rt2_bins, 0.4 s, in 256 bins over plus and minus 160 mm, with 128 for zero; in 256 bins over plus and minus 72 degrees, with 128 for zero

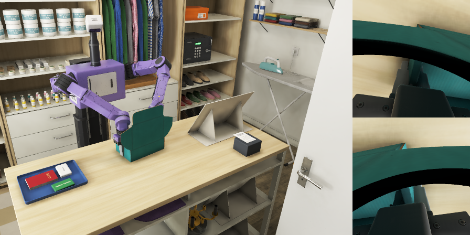R 544 -106 25, 0 0 -100, 1 -100 0, 13. L 540 119 34, 0 0 -100, 2 -100 0, 14. Base. Camera 1767 -796 923, -68 59 -44, 64 77 4

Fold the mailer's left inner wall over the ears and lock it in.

0 128 128 128 128 128 128 245 128 129 123 128 128 128 228 128 128 128
